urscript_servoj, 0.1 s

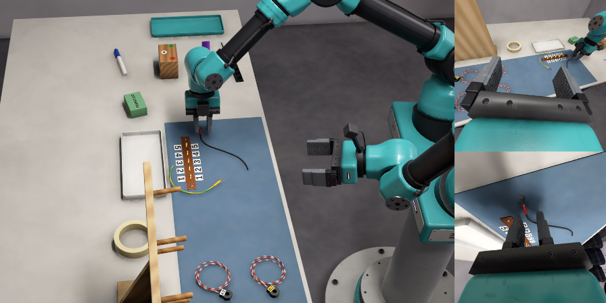R joints -11 57 79 -8 47 -77, 725 -99 837, -3 23 -97, -100 -8 1, 24. L joints 20 10 145 148 53 -14, 483 255 1067, 96 -18 -21, -21 -97 -11, 94. Camera 724 1271 2131, -4 -70 -71, -100 1 4
servoj([-0.1912, 0.9981, 1.3780, -0.1477, 0.8177, -1.3455]) # right
rq_move(190) # right
servoj([0.3557, 0.1719, 2.5367, 2.5782, 0.9277, -0.2365]) # left
rq_move(0) # left

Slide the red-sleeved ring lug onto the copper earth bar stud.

servoj([-0.1894, 1.0062, 1.3681, -0.1476, 0.8193, -1.3477]) # right
